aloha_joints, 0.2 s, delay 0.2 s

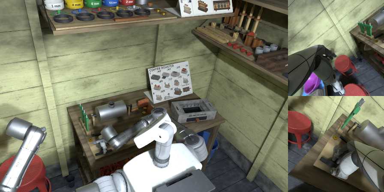R joints 74 23 -81 114 46 -96 108, 542 85 35, -14 0 -99, 99 -6 -14, 23, tips 15 32 134, 25 71 136, 7 70 135, -11 43 72. L joints 10 86 26 129 85 -92 40, 483 470 321, 0 0 -100, -100 0 0, 104, tips 9 10 133, 25 -112 135, 7 -113 135, -11 -113 131. Torso joints 648. Base. Camera -444 415 1202, 70 -43 -58, -48 -88 7
[0.176, 1.507, 0.449, 2.248, 1.485, -1.600, 0.692, 1.00, 0.009, 0.010, 0.133, 0.025, -0.112, 0.135, 0.007, -0.113, 0.135, -0.011, -0.113, 0.131, 1.287, 0.395, -1.415, 1.985, 0.798, -1.674, 1.889, 0.22, 0.015, 0.032, 0.134, 0.025, 0.071, 0.136, 0.007, 0.070, 0.135, -0.011, 0.043, 0.072, 0.648, 0.000, 0.000, 0.000]

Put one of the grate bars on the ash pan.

[0.176, 1.507, 0.449, 2.248, 1.485, -1.600, 0.692, 1.00, 0.009, 0.010, 0.133, 0.025, -0.112, 0.135, 0.007, -0.113, 0.135, -0.011, -0.113, 0.131, 1.286, 0.395, -1.415, 1.991, 0.797, -1.678, 1.892, 0.19, 0.015, 0.034, 0.135, 0.025, 0.067, 0.136, 0.007, 0.066, 0.135, -0.011, 0.043, 0.071, 0.648, 0.000, 0.000, 0.000]
